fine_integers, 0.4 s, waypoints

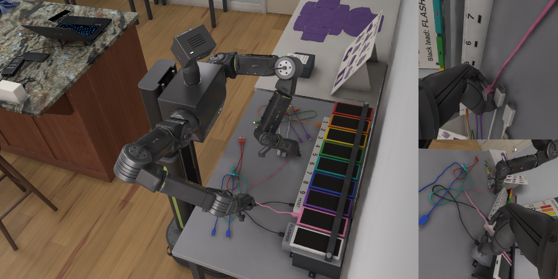R 385 -347 160, 34 0 -94, 0 100 1, 16, tips 14 19 91, 14 59 92, 6 37 62, -8 34 55, -18 33 50. L 428 114 1, 7 55 -83, -99 12 0, 6, tips 14 -25 91, 15 -52 92, 5 -36 63, -8 -33 56, -18 -33 50. Base. Camera 712 -1091 1370, -35 61 -71, 91 39 -11
38497,-34713,15973,24,27945,70,1583,1413,1936,9091,1400,5884,9152,559,3673,6218,-815,3407,5523,-1799,3285,5001,42845,11418,114,-17535,19818,5297,626,1368,-2524,9086,1519,-5187,9156,508,-3634,6264,-831,-3344,5573,-1827,-3265,5042,0,0,0

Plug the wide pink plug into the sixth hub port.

38504,-34711,15977,24,27949,68,1610,1416,1931,9092,1375,5877,9152,560,3673,6227,-817,3406,5526,-1781,3286,5012,42787,11466,-45,-17525,19827,5337,0,1768,-4847,7592,1993,-2990,7578,510,-3629,5945,-830,-3343,5259,-1727,-3265,4842,-1,5,2
